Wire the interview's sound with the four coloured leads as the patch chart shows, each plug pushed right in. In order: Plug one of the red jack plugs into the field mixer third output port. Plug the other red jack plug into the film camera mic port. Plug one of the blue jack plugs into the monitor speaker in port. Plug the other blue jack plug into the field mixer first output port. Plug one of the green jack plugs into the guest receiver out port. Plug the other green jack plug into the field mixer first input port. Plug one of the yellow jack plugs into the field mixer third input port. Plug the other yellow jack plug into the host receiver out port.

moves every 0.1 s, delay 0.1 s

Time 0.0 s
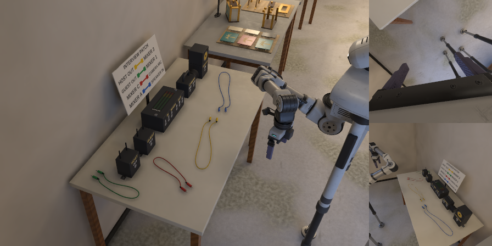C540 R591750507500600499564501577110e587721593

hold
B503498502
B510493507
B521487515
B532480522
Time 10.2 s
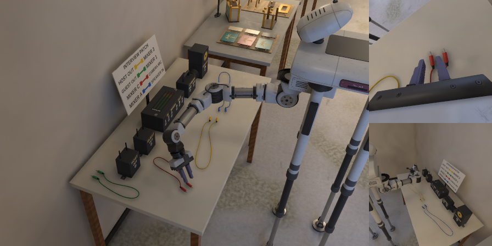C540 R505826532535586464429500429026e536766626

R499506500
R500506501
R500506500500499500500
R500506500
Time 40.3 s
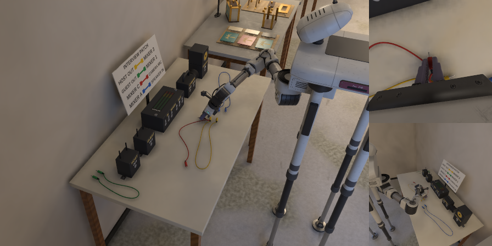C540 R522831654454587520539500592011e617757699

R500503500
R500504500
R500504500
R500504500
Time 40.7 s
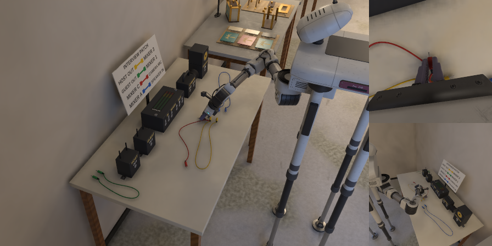C540 R522832654454587520539500592011e617758699

R500504500
R500500500
hold
hold
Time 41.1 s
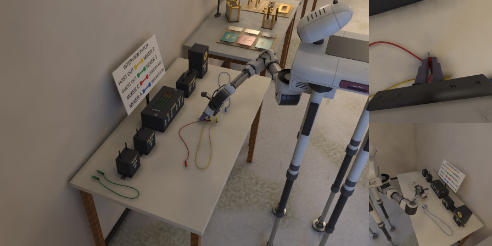C540 R522833654453586520539500592011e617759699

hold
hold
hold
R500500500500500500515
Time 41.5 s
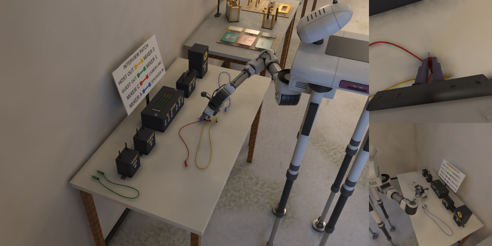C540 R522833654454587520539500592011e617759699

hold
hold
hold
hold
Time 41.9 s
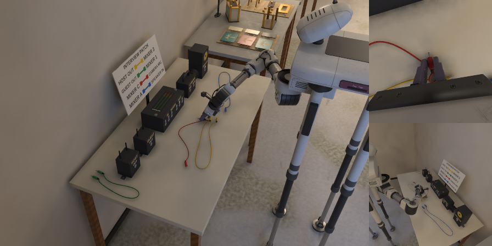C540 R522833654454587520539500592026e617759699

hold
R500497500
R500490500
R499485500
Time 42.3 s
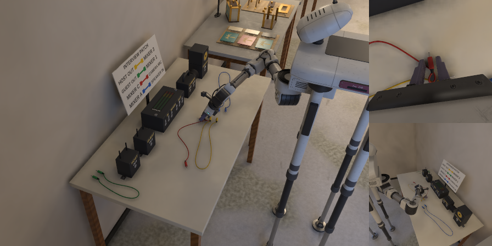C540 R522832654454587520539500592026e617758699

R500483500
R500486500
hold
hold
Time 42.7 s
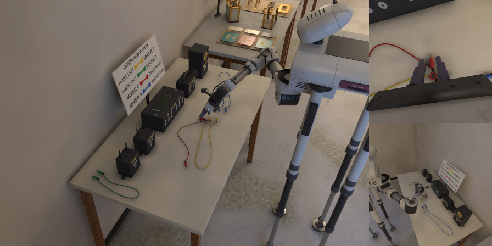C540 R522826654454587520539500592026e618755699

hold
R499505500500499500500
R499510501500497500500
R500513501e499502500
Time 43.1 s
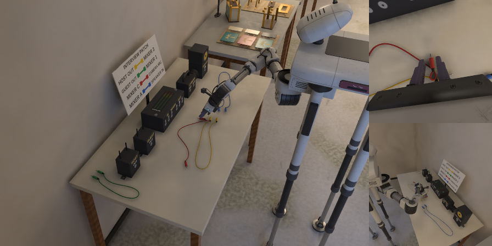C540 R522827654454587519539500592026e618755699

R500512501e498503499
R500510500500499500500e498505499
R500508500
R500505500
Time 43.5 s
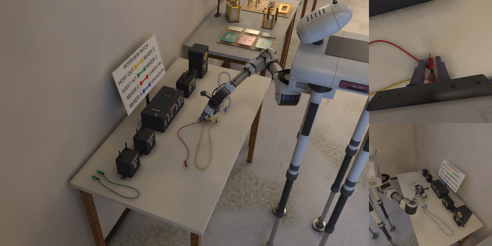C540 R522832654453587518536500593026e617757699

R500503500
hold
hold
R500500500500500500474
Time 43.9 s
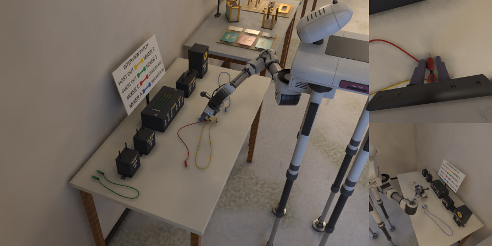C540 R522833654453587518536500593026e617758699

hold
hold
hold
hold
hold
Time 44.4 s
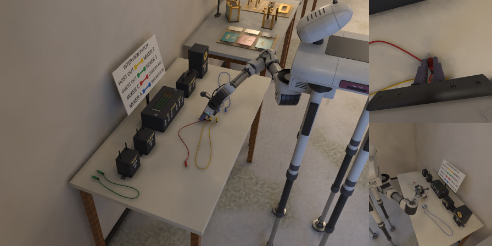C540 R522833654453587518536500593011e617758699

hold
hold
R500491500
R499481502
R493475510500501500500
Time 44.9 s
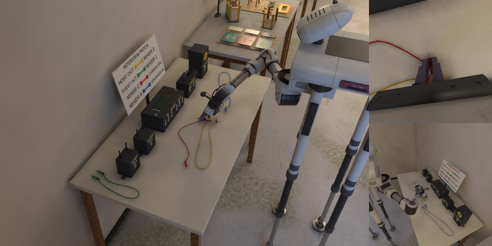C540 R522832654453587518536500593010e618757699

R486476521
R477481533500502500500e498484499
R471485540e495488499
R470492538500502500500e491494499
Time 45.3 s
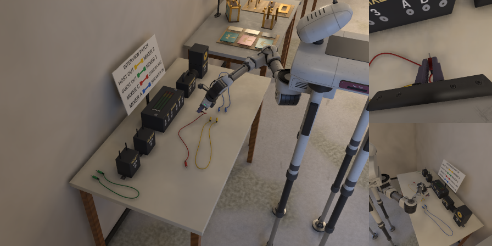C540 R517822662454587519538500593010e618751699

R473499533e489500499
R479506523e489504499
R485509514
R492507507
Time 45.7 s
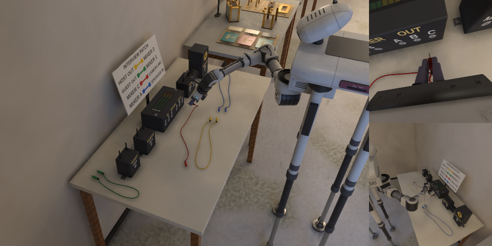C540 R506821675455587519539500592010e614750699

hold
hold
hold
hold
hold
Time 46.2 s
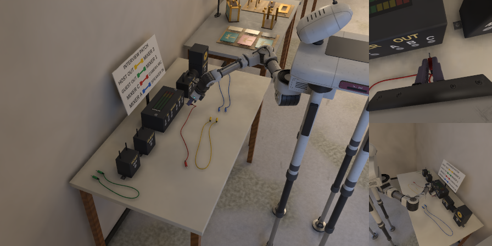C540 R504823677454587519539500592010e613752699

R499500501500499500500
R498500503500498500500
R498500504500497500500
R498500505500497500500
R498500505500496500500
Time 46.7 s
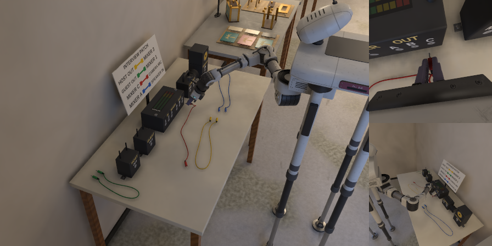C540 R503823678454587518536500593010e613752699

R497500504500496500500
R497500504500497501500
R497500504500497500500
R498500504500497500500
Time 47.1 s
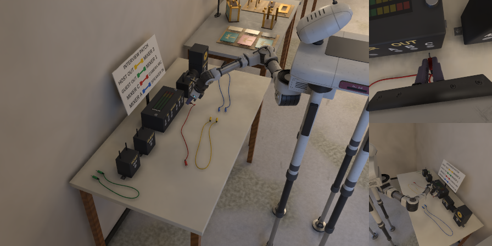C540 R502823680453587516532500595010e614752699

R497499504500497500500
R496499504
R495500503500499500500
R495500502
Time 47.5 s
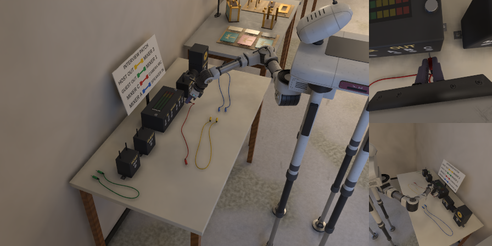C540 R500823682452587514529500596010e614752699

R495500502
R495500502e494496499
R495500503e494498499
R493500504e494499499
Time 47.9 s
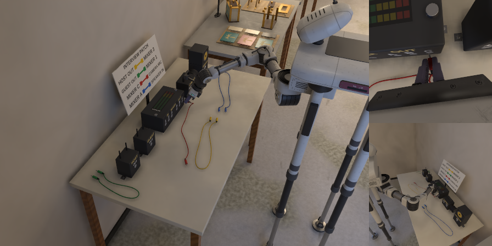C540 R499823682453587514528500596010e612751698

R491500505
R489500505
R487501506
R486502506
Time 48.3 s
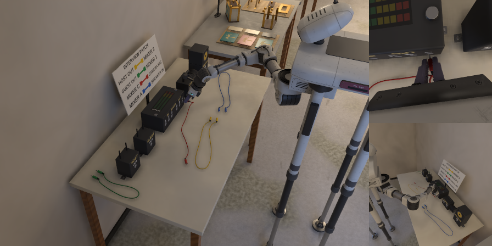C540 R498822683454588513528500596012e611751698

R488503506
R490503504
hold
hold
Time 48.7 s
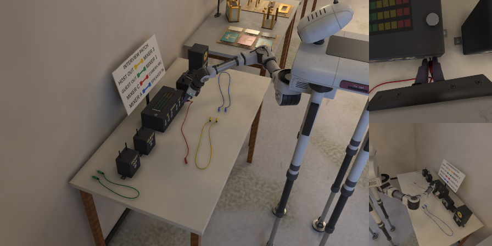C540 R497822683454588514529500596011e609751698

R498503501
R505503497
R516504489
R525504481e517498502
R519501486
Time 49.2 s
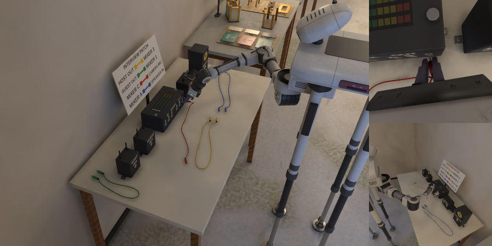C540 R500823681452587514528500596011e614752699

hold
R501500500
hold
hold
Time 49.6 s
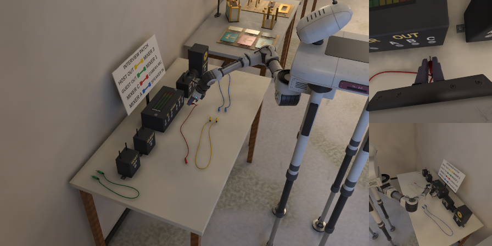C540 R504823678452587514528500596011e615751699

R499500502500503500500
R497500503500505500500
R496500503500506500500
R496500503500507500500
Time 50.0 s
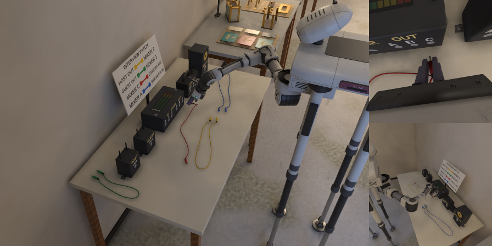C540 R504823679453587516532500595011e615751699

R497499504500507500500
R497499504500507500500
R497499504500506500500
R496500503500506500500
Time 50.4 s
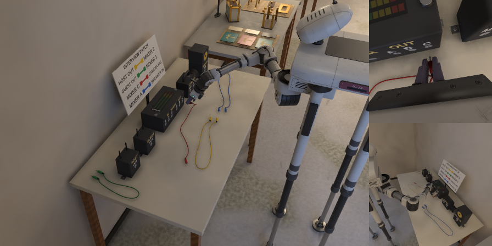C540 R502823680454587520541500591011e612752699

R495500503
R495500502
R495500502
R495500502
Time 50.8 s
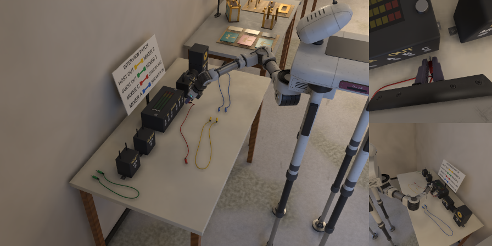C540 R500823682456587522545500589011e610753698

R494500503
R494500503e495496499
R495500502e495497499
R495499502
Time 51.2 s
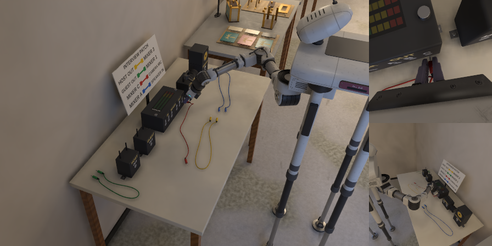C540 R498823683456587522545500589011e608752698

R495500502
R493500503
R491500504
R490500505501500502500
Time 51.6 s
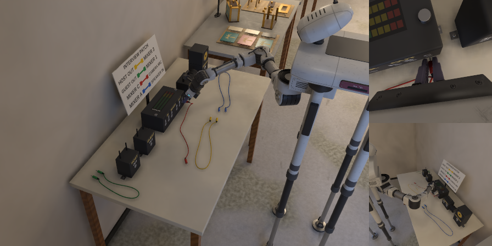C540 R497823683457588522546500589011e607752698

R490500505
hold
hold
hold
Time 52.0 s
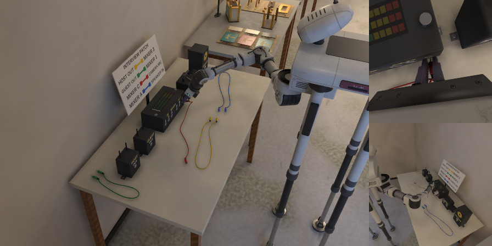C540 R497822683457588522546500589011e606752697

R499503501
R506503497
R517504489e515499503
R525502482e517497503
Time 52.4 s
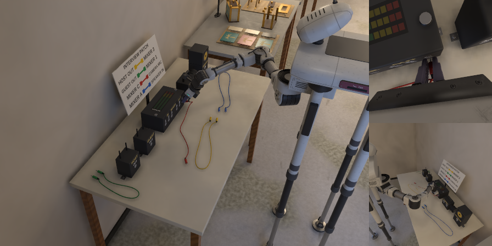C540 R498823682456587523546500589011e609752698

R519500486
hold
R501501500
hold
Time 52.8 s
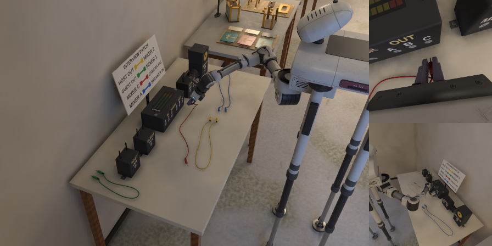C540 R504823678455587523546500589011e612752699

hold
hold
R511500489
R522499476500499500500
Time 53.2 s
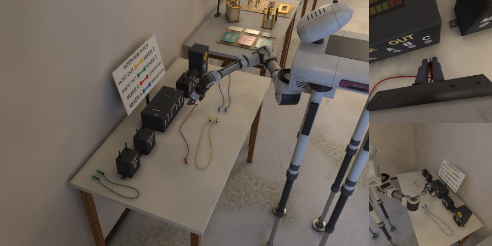C540 R504824678456587523546500589011e613752699

R528499462500497500500e511498501
R527501455500496500500e504497500
R523505456500496499500
R517508462500497499500
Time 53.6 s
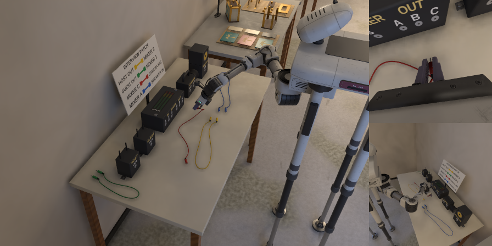C540 R514823665454586522543500590011e616752699

R511512474
R506514484500499500500
R502510493
hold
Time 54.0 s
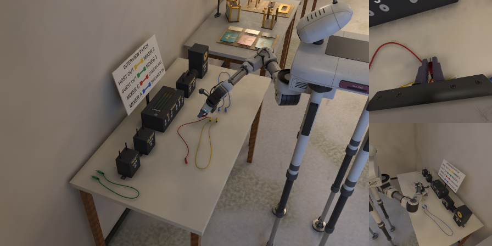C540 R520828653454587520540500592011e613756699

hold
hold
R500501500
R500503500
R500504500
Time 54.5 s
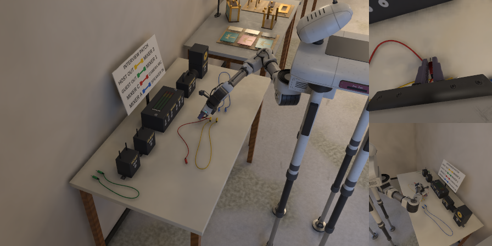C540 R520829653454587520540500592011e613757699

R500504500
R500504500
R500504500
R500504500
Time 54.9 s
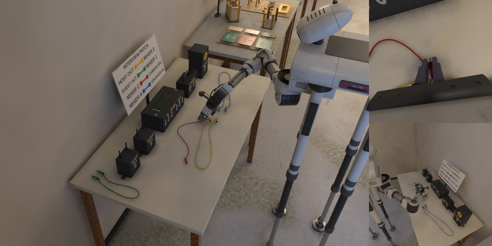C540 R520831653454587520540500592011e613758699

R500503500
R500503500500500500515
hold
hold
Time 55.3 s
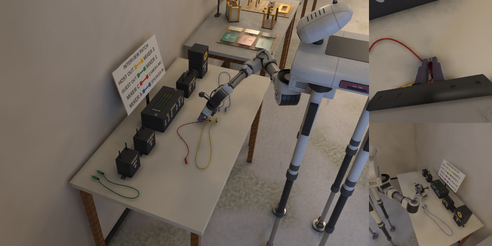C540 R520832653454587520540500592011e613759699

hold
hold
hold
R500499500
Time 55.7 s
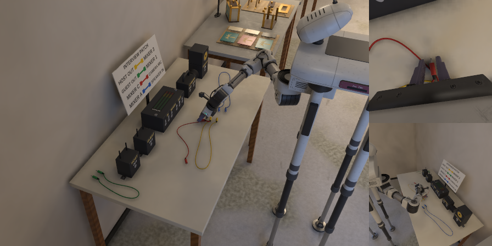C540 R520832653454587520540500592026e613759699

R500496500e501494501
R500494500e501493501
R500494500e501493501
R500494500
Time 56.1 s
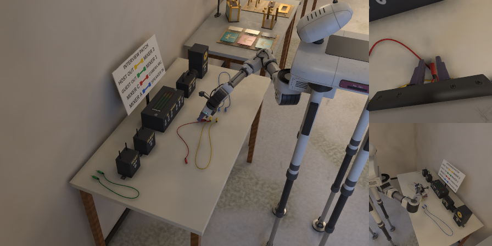C540 R520830652454587520540500592026e613757699

R500493501
R500494500
R500494500
R500494500
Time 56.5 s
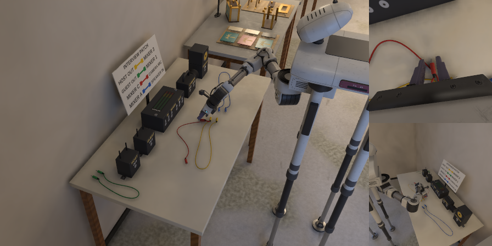C540 R520828653454587520540500592026e613755699

R500494500
R500494500
R500495500
R500497500
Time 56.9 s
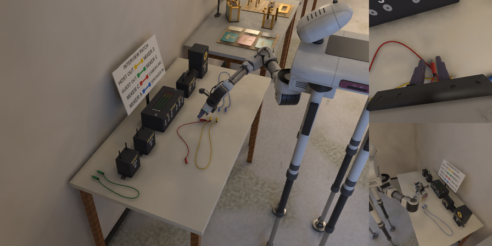C540 R520825653454587520540500592026e613754699

hold
hold
R506506498500500500496
R512511496
R512514496
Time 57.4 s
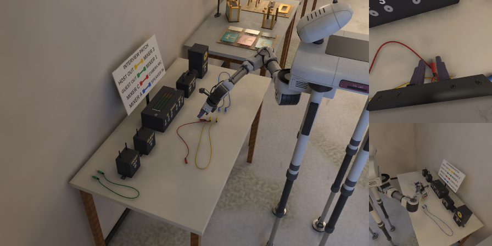C540 R521826652454587520540500592026e615755699

R508513497
R504511498e500505500
R502509500e500503500
R500506500e499502500
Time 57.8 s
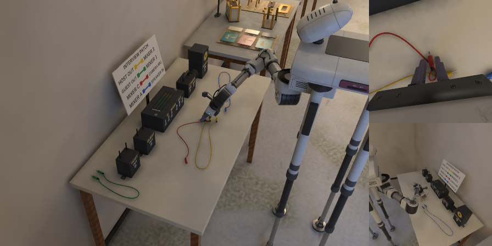C540 R524831651454587520540500592022e615758699

R500503500
hold
hold
R500500500500499500478
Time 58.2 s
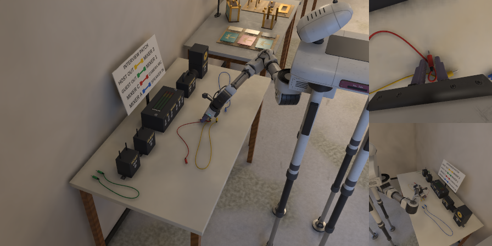C540 R524832651454587520540500592022e615758699

hold
R500500501500500500500
hold
R500500500
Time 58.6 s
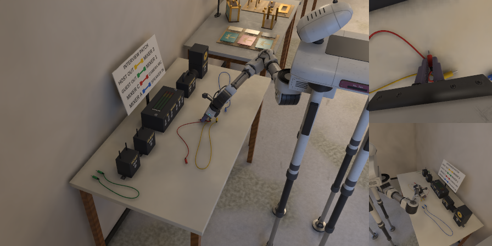C540 R524832651454587520539500592011e616758699

hold
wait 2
R495491511
R489484523
R482484537
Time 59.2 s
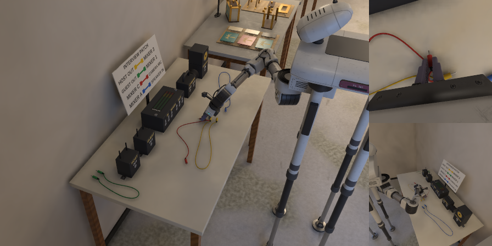C540 R522829655454587520539500592011e617755699

R478492545e506486500
R478498545
R481503539
R486506528
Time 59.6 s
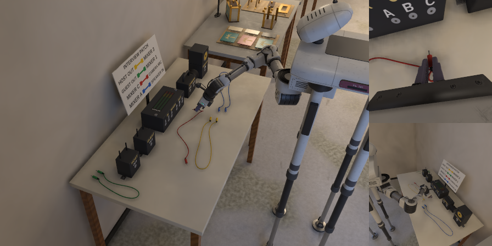C540 R514828671454587520539500592011e619752699

R491508518
R496506509
hold
hold
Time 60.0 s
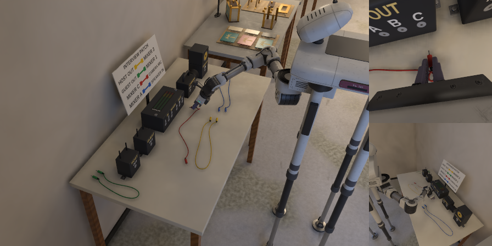C540 R511830677454587520539500592011e618754699

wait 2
R500503500
R500505500
R500506500
R500506500
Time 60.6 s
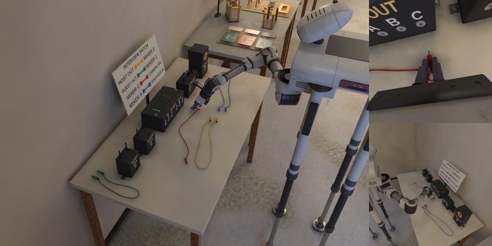C540 R511831677454587520539500592011e618754699

R500505500
R500505500
R500506500
R500507500
